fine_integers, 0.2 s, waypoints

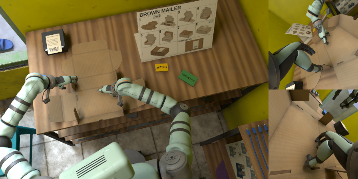R 491 -33 1, -1 -2 -100, 49 87 -2, 33, tips 13 8 91, 13 72 91, 6 37 62. L 534 144 130, 9 -11 -99, -26 96 -12, 49, tips 13 -9 105, 18 -69 106, 4 -73 106. Base. Camera 76 -74 1296, 31 -7 -95, -19 -98 2
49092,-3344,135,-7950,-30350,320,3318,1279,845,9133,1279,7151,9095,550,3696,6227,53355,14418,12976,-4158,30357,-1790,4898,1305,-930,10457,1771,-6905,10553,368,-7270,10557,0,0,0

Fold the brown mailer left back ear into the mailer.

49034,-3489,-1312,-7968,-30268,561,4426,1360,534,9110,1173,8629,9325,551,3704,6227,56189,14421,11282,-2379,30618,-327,2719,1305,-2230,10457,1771,-5705,10553,368,-6070,10558,-8,-5,-1
